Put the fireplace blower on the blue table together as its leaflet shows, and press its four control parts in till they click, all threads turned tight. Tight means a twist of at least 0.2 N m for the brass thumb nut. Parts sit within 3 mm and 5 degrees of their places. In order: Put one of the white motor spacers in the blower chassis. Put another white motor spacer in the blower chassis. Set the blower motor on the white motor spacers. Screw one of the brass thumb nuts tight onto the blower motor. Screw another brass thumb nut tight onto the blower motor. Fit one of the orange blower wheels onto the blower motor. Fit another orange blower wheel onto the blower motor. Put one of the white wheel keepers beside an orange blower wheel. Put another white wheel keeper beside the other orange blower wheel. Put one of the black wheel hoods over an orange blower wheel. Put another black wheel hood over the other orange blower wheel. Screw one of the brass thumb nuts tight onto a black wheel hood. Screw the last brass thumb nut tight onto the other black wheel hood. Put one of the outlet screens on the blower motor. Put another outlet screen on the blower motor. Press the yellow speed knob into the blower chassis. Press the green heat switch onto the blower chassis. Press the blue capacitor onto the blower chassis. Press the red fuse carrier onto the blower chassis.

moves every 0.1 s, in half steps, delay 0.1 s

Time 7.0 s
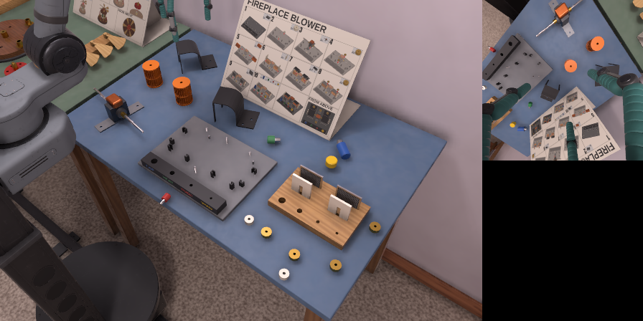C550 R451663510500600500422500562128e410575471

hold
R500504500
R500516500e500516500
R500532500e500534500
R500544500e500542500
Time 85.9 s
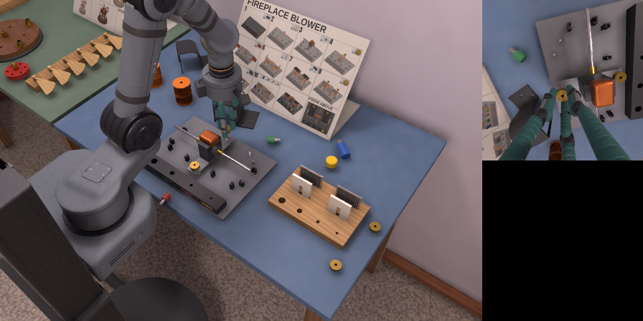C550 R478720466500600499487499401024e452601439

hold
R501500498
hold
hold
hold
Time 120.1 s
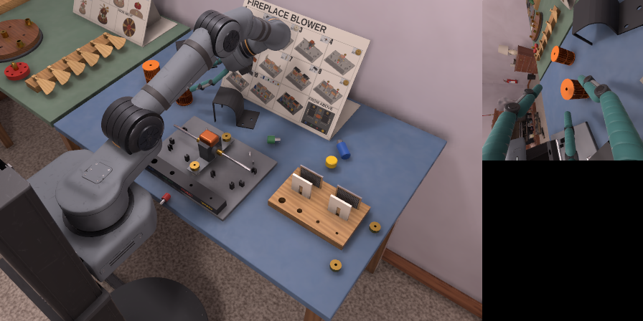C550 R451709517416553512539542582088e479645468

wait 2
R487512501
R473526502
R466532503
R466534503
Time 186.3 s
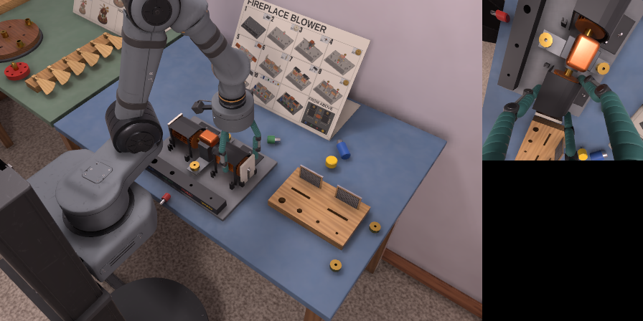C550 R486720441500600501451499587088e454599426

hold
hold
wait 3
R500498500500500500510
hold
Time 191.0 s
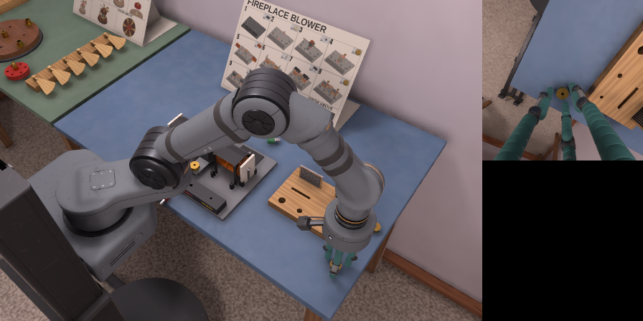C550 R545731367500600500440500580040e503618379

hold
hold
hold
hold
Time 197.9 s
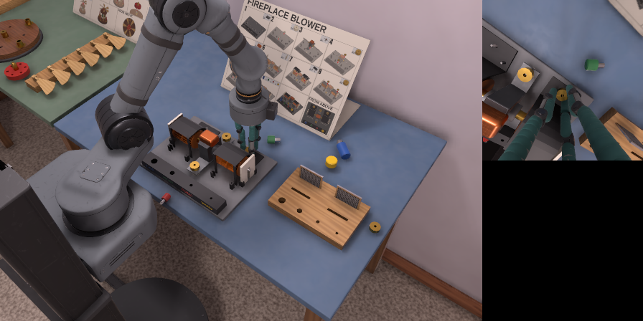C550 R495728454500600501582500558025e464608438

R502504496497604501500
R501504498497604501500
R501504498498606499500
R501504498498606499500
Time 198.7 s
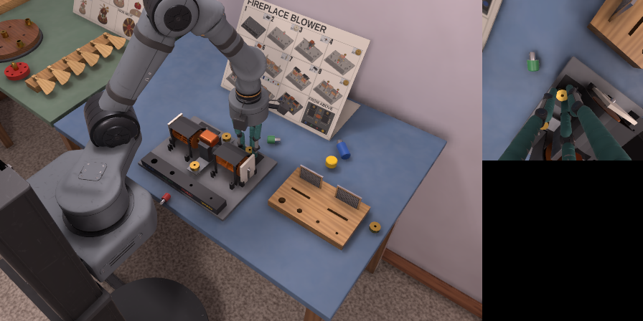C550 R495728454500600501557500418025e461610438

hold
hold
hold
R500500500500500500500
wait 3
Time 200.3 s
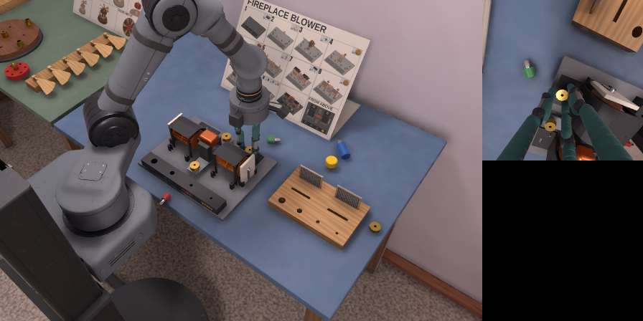C550 R495726453500600500551500414031e460609438

R500492500500388500500
R500494500500386500500
R500498500499386502500
R500500500499386502500
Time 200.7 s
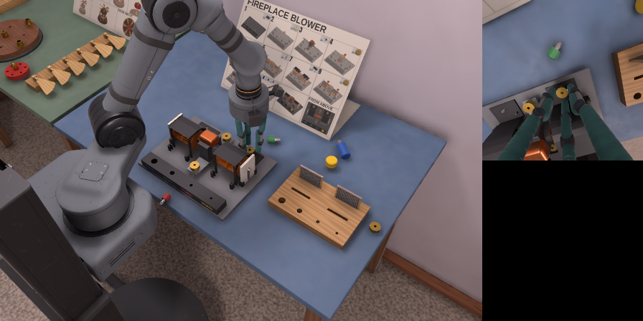C550 R495725453500600500598500482031e460607437

R500500500502386501500
R500500500502386501500
R500500500502386501500
R500500500501386503500
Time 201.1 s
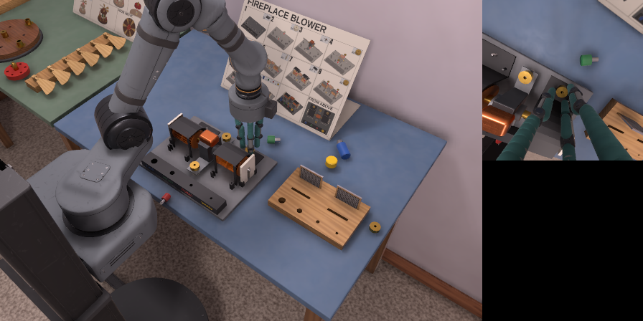C550 R495725453500600500577500564031e462606437

R502498501502386501500
R500500500502386501500
R498500499500386500500
R500500500500388500500
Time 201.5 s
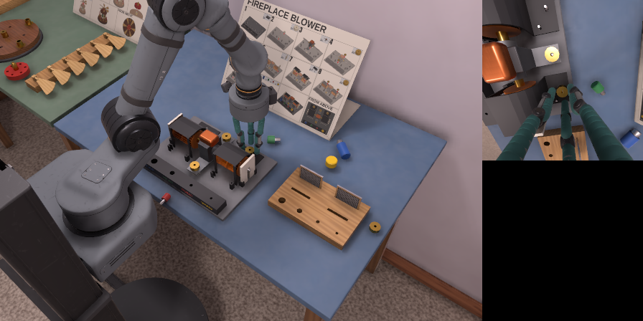C550 R495724453500600500500500600031e464605436

R500500500501388503500
R500500500501386503500
R500500500500386500500
R500500500500386500500
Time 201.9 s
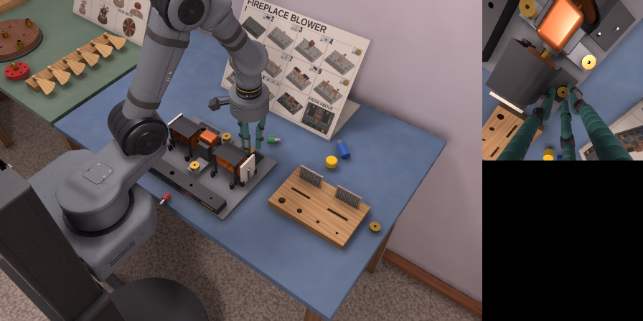C550 R495724453500600500424500564031e466604434

R500500500501386503500
R501500498501386503500
R500500500502386501500
R499502502500386500500
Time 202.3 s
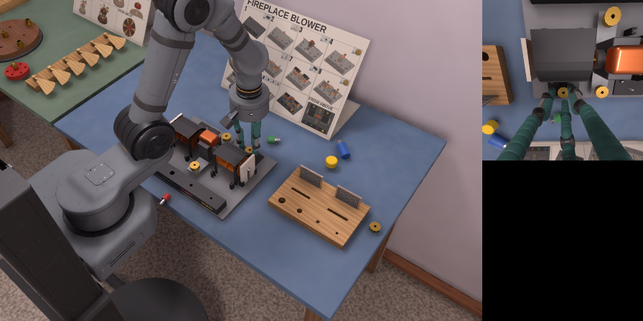C550 R495724453500600500402500483031e468604433

R500504500500386500500
R500508500501404503500
R500516500501450503500
R500518500500486500490
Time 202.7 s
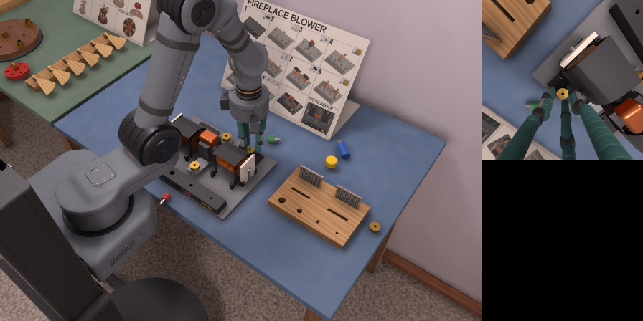C550 R495726453500600500440500420031e470604431

R500510500
hold
hold
hold
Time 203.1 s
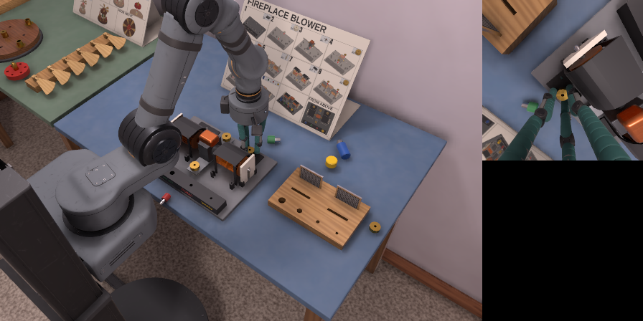C550 R495728454500600500442500418025e472605433

R502500496500502500493
R502500496500520500504
R502500496500562500500
R502500496498598499500
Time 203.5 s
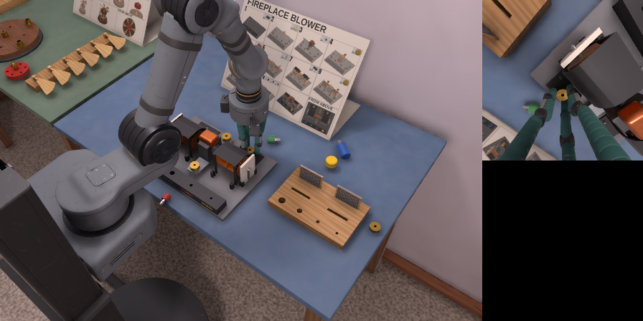C550 R495728454500600500433500426025e472605433

R502500496498612499500
R502500496498614499500
R502500496498614499500
R502500496498614499500
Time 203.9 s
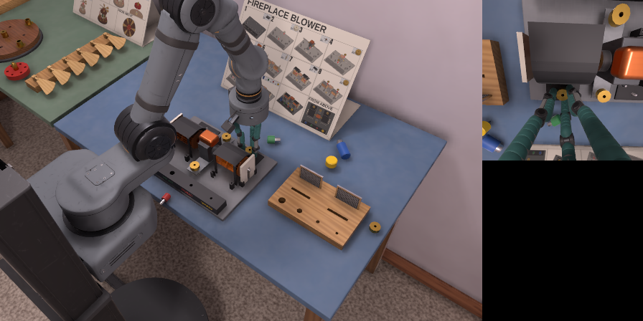C550 R495728454500600500400500499025e470605434

R502500496498614499500
R502500496498614499500
R501500498498612499500
R501500498498612499500
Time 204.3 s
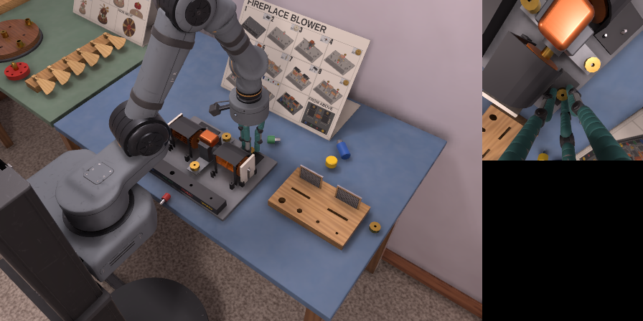C550 R495728454500600500427500568025e469606435

R501500498498612499500
R501500498498612499500
R501500498498612499500
R501500498499612497500
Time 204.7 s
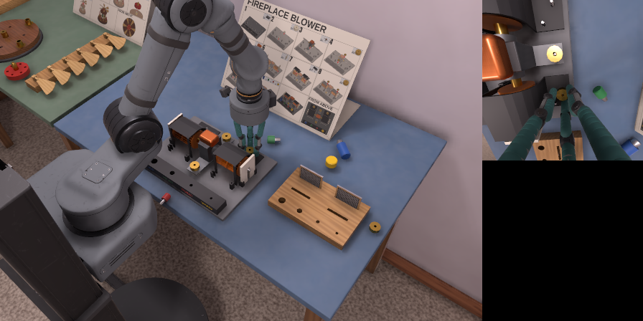C550 R495728454499600500503500600025e467607437

R501500498499612497500
R501502498498610499500
R503502499498610499500
R503502499498612499500
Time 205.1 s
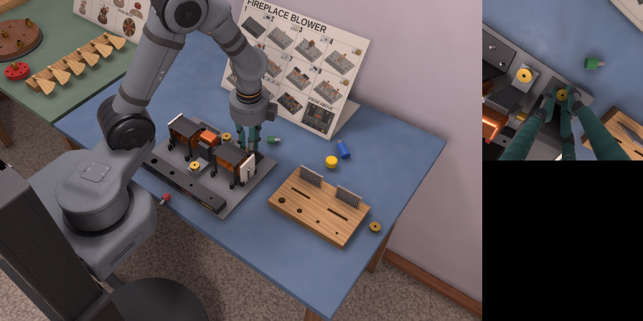C550 R495728454499600500584500555025e465607437

R503502499498612499500
R503502499498612499500
R503502499498610499500
R503502499498610499500
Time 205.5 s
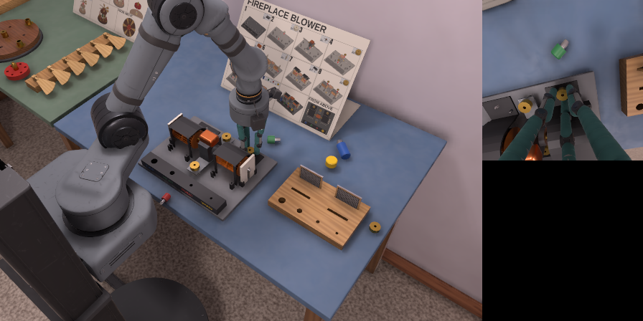C550 R495728454499600501596501472025e463608438

R503502499498612499500
R503502499498594499500
R503502497498550499500
hold
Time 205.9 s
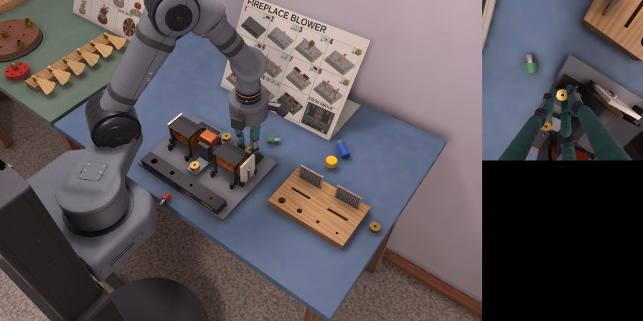C550 R495728454500600501557501418025e461610438

hold
R500500500500500500500
hold
hold
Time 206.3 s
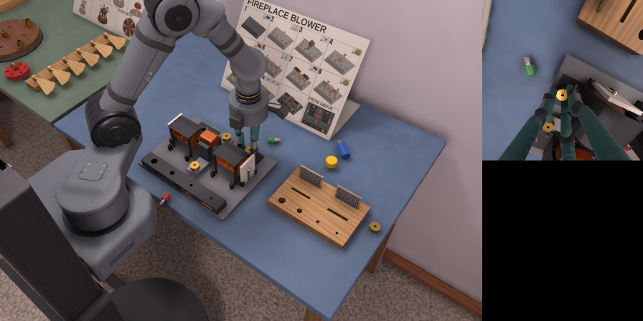C550 R495728454500600501551501414025e461610438

hold
R500500500500500500500
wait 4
R500500500500500500510
R500500500500500500506
hold
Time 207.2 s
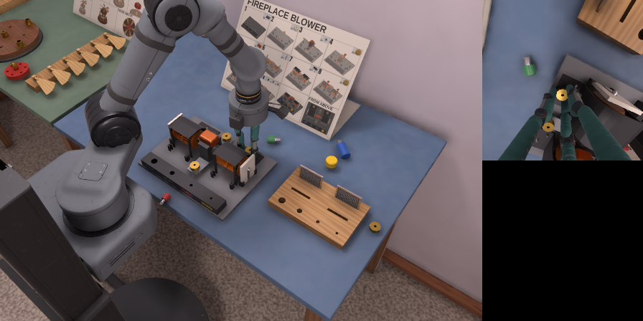C550 R495728454500600501550501414027e461610438

hold
R500498500
R503494499498498499500
R503490499498476499500
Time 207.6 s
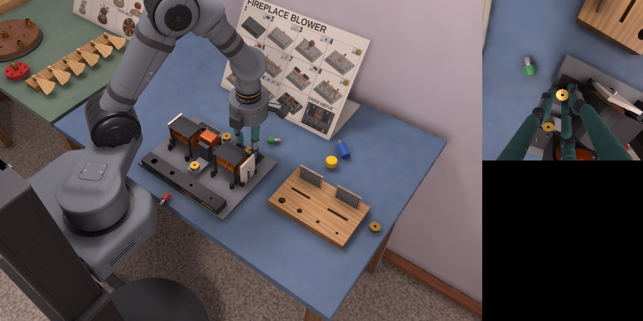C550 R495727454500600501551501414031e461609438

R503490499499434502500
R501492498499402502500
R500492500500390500500
R500494500502390501500
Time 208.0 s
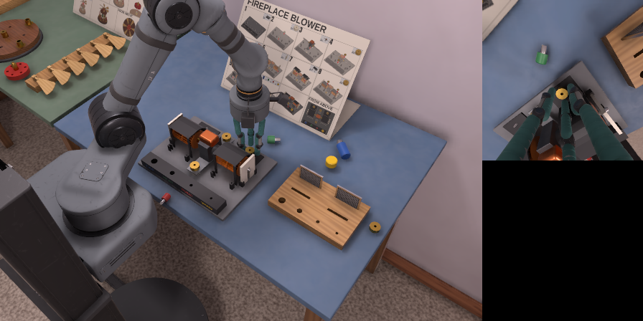C550 R495725453500600499588500453031e461608438

R500496500502390501500
R500500500502390501500
R500500500500390500500
R500500500500390500500
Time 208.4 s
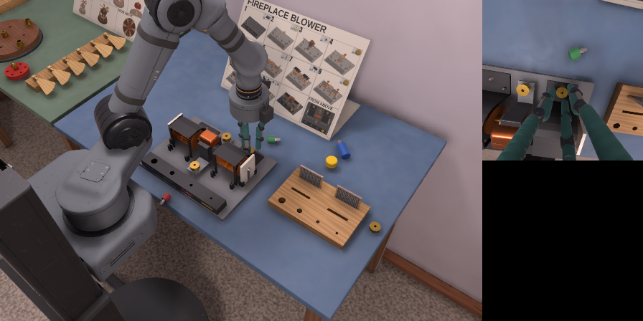C550 R495725453500600500594500534031e462606437

R500500500502390501500
R500500500501390503500
R500500500499390502500
R500500500502390501500
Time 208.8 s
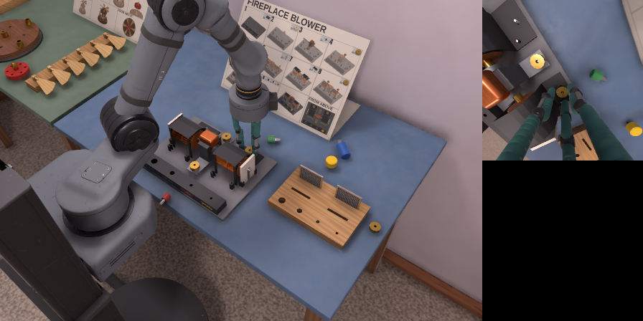C550 R495725453500600499536500593031e464605436

R500500500502390501500
R500500500502390501500
R500500500499390502500
R500500500499390502500
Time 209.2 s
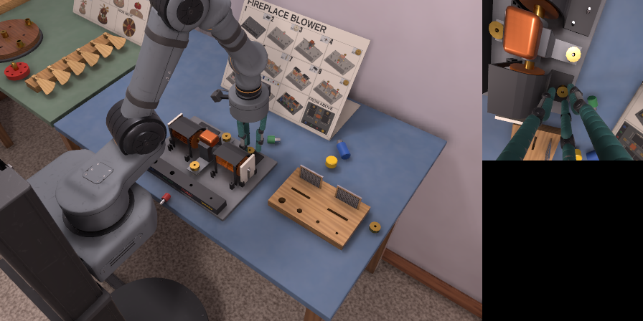C550 R495725454500600500454500589031e466605435

R500500500502390501500
R500500500502390501500
R500500500499390502500
R500500500499390502500
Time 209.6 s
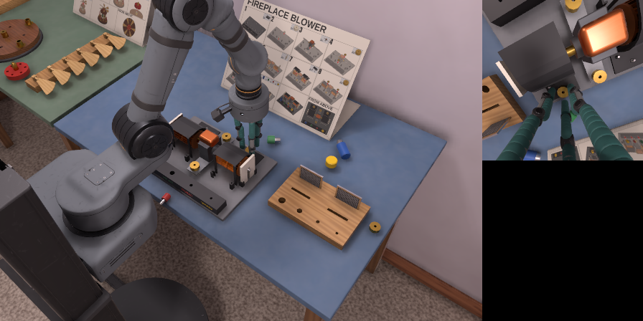C550 R495725453500600500403500525031e467604433

R500500500502392501500
R500502500502392501500
R500504500501390503500
R500510500499410502500
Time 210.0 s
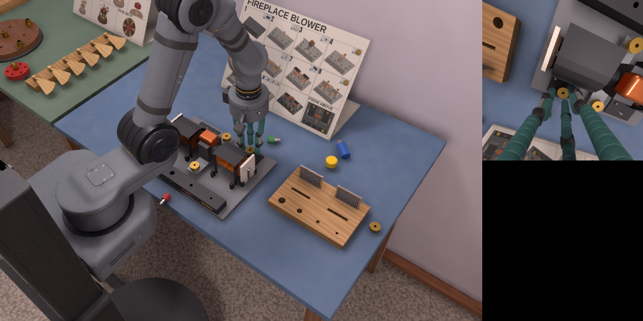C550 R495725453500600500417500445031e469604432

R500516500500454500500
R498516499500488500490
R500508500
hold
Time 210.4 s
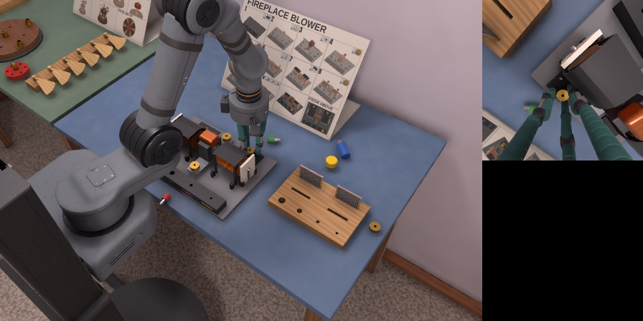C550 R495728453500600499438499422028e472605432

hold
hold
R501500498500502500494
R501500498500522500500
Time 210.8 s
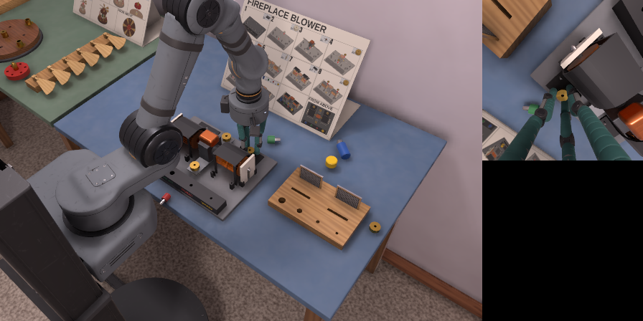C550 R495728454500600499438499422025e472605432

R501500498501566498500
R503500499501600498500
R503500499500612500500
R503500499500612500500
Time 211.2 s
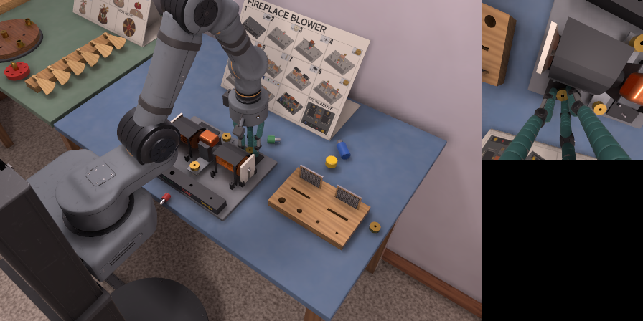C550 R495728454500600500406500466025e471605433

R503500499498612499500
R503500499498612499500
R503500499498612499500
R503500499498614499500
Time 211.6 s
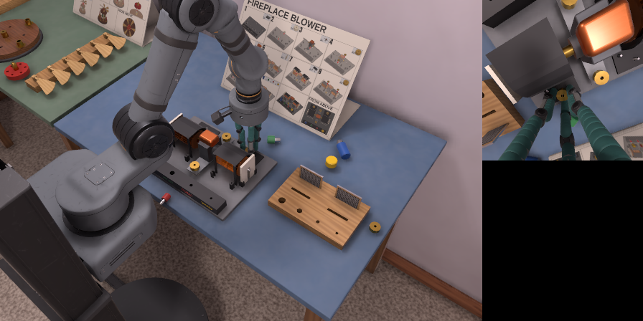C550 R495728454500600500412500548025e470606435

R503500499499614497500
R503502499499612497500
R503502499498612499500
R503502497498612499500
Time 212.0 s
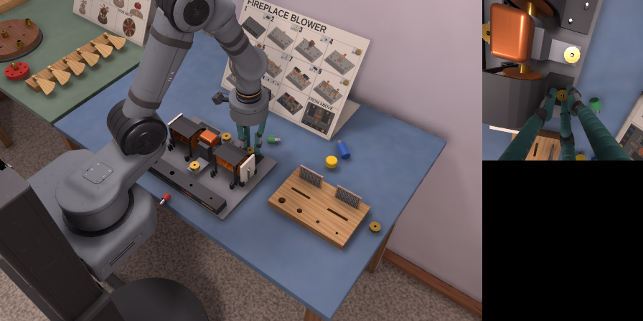C550 R495728454500600500479500598025e468606436

R503502497499612497500
R503502497499612497500
R503502497498612499500
R502502496498612499500
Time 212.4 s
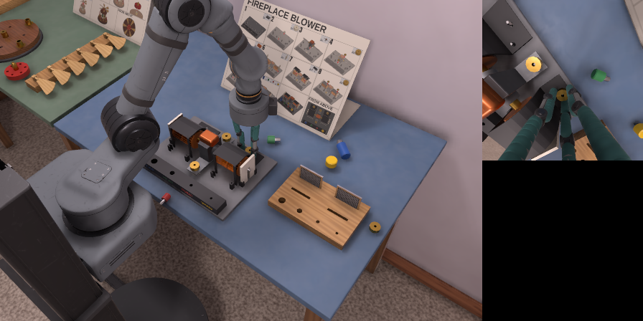C550 R495728454500600500560500580025e466607437

R502502496498612499500
R502502496498612499500
R502502496498612499500
R502502496498612499500
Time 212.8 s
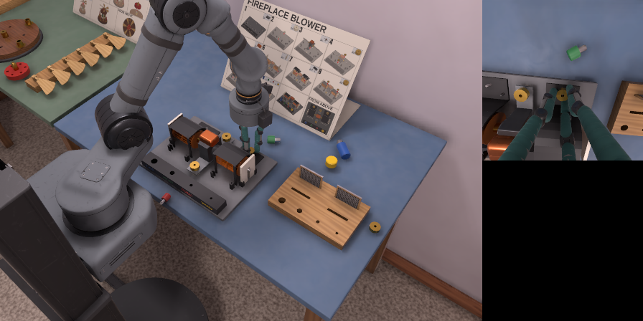C550 R495728454500600501600500508025e464608438

R502502496497612501500
R501502498497612501500
R501502498498610499500
R501502498498590499500
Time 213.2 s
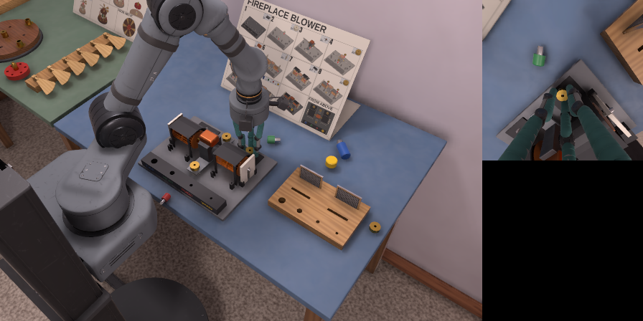C550 R495728454500600501571501430025e463609438

R501502498498546499500
hold
hold
R500500500500500500500
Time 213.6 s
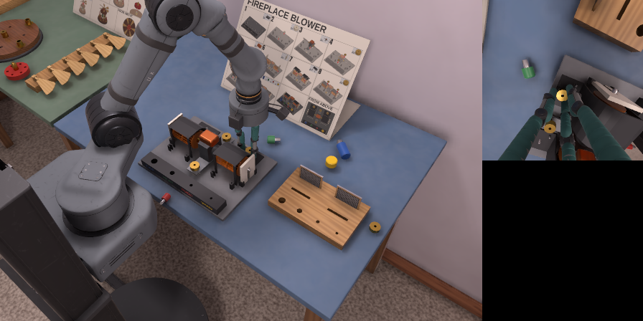C550 R495728454500600500546500411025e461610438

hold
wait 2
R500500500500500500510
R500500500500500500506
hold
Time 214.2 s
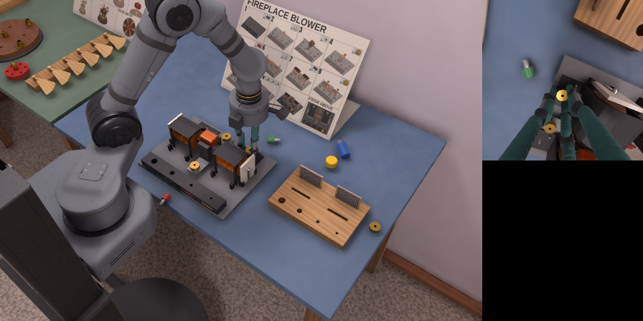C550 R495728454500600501546500411025e461610438

hold
hold
R500498500
R501494498498496499500
R501490498498464499500
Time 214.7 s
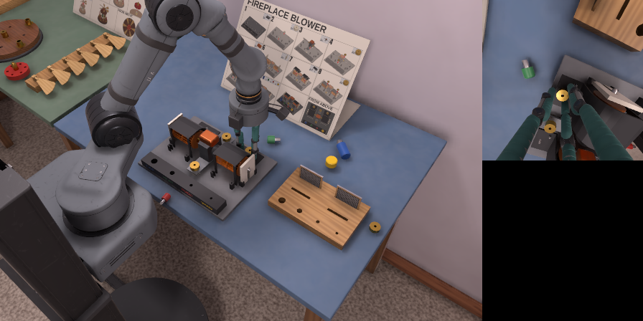C550 R495728454500600500546500411031e461609438

R500488500499422502500
R500490500501398503500
R500492500502390501500
R500496500500388500500
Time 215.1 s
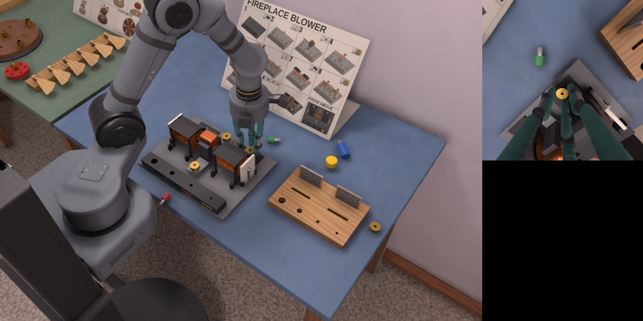C550 R495726453500600500583500444031e461608438

R500498500500390500500
R502500501502390501500
R500500500501390503500
R500500500500390500500
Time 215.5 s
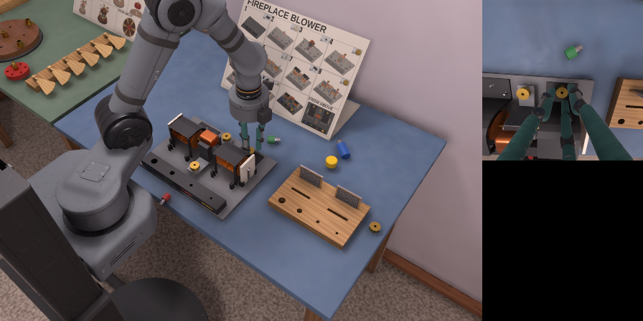C550 R495725454500600500597500525031e462606437

R500500500502390501500
R498500499501390503500
R501500498502390501500
R500500500502390501500
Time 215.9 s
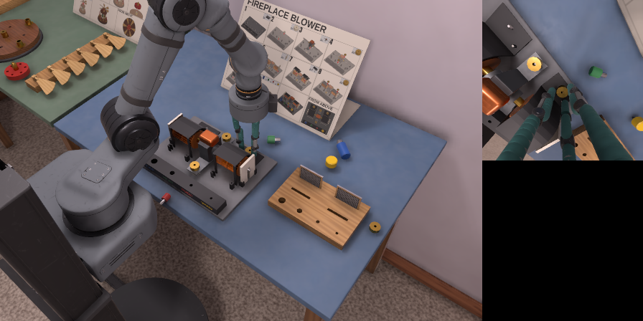C550 R495725453500600500545500589031e464605436

R500500500500390500500
R500500500500390500500
R500500500501390503500
R502500501501390503500
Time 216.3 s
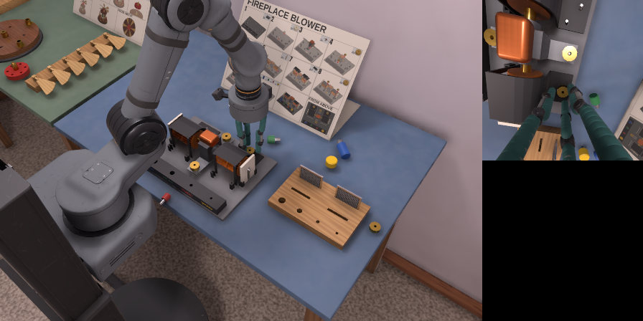C550 R495725453501600500463501593031e466605435

R500500500500390500500
R500500500500390500500
R498500499501390503500
R500500500501392503500
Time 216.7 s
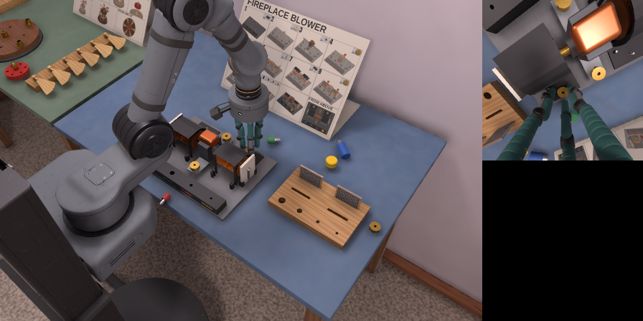C550 R495725453501600500406501534031e468604433

R500500500502392501500
R500502500500390500500
R500506500500390500500
R500512500499424502500
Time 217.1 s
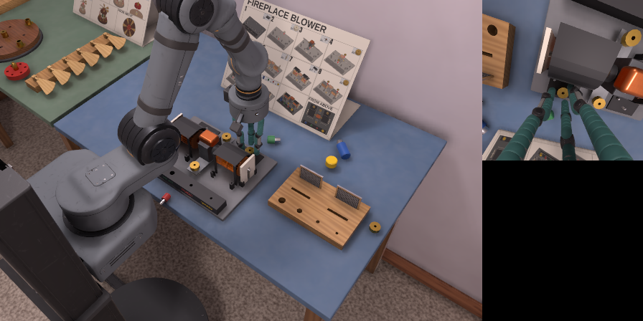C550 R495725453500600500412500453031e470604431

R500518500499468502490
R499514502
hold
R501502498
